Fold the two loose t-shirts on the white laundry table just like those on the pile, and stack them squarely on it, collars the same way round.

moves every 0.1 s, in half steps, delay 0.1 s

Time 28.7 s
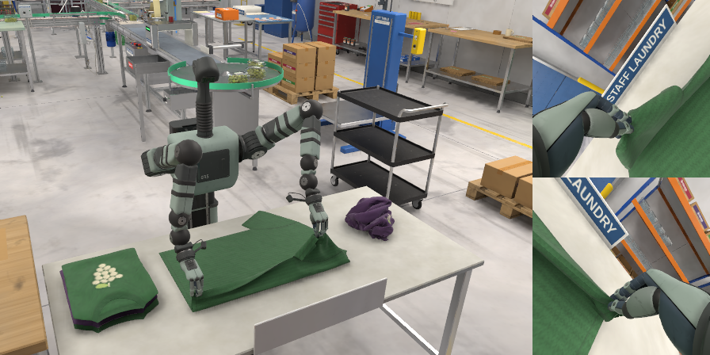C526 R451769576509598482547480414000t513532605i518543606m506543606r489538602e439660624 L555747638504599491461510592000t512467606i518457606m504458606r490462603e551649713

R490504519495500498500 L472514551497502499500e517516534
R489504517 L473520548497504499500
R489506517497500497500 L473526547
R490508514495500498500 L474528544499502498500
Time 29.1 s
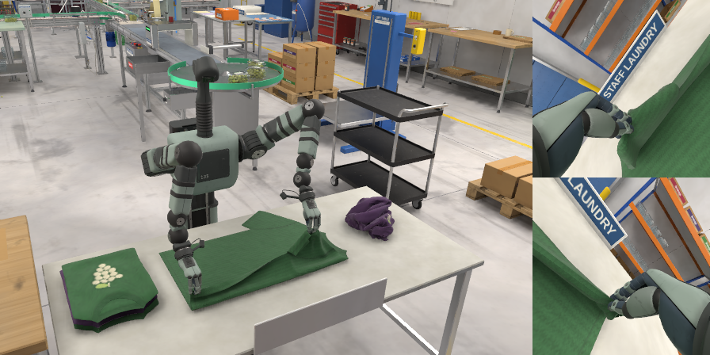C526 R449770580511597480547477415000t513532605i518543606m506543606r489538602e440661623 L550750648504599489463512592000t512467606i518457606m504458606r490462603e554651722

R490510514495500498500 L474532544497502499500
R490512514495500498500 L475536541497504499500
R490512514495500498500 L478540538
R492514514495500498500 L482544532497502499500
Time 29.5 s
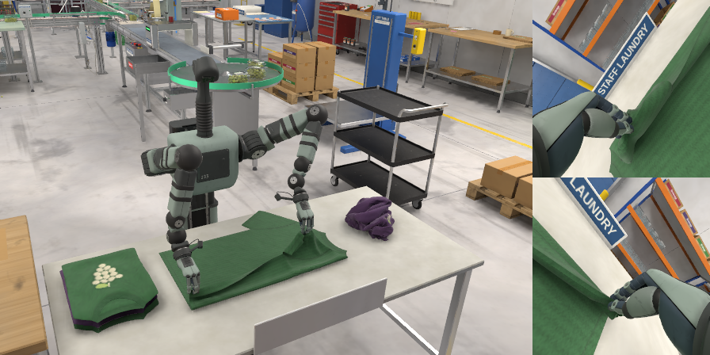C526 R447772583513596476546473416000t513532605i518544606m506543606r489538602e440664622 L545757657505599487465514593000t512467606i518457606m504458606r490462603e559660728

R493516509497500497500 L483548528496504500500
R493518509497500497500 L485552523
R494516507495500498500 L488554519497504499500
R494516507494500496500 L490552514497504499500
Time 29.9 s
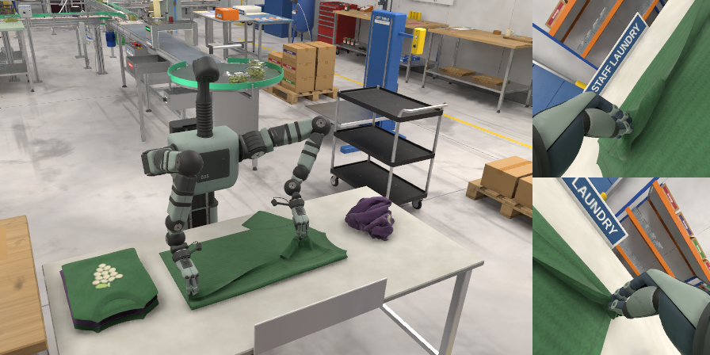C526 R446775585514595473546470416000t513532605i518544606m506543606r489538602e440669620 L542767663505599485466516593000t512467606i518457606m504458606r490462603e564676737

R495514504 L495542508
R496510501497500499500 L496532506497502499500
R497506499 L497516503
hold
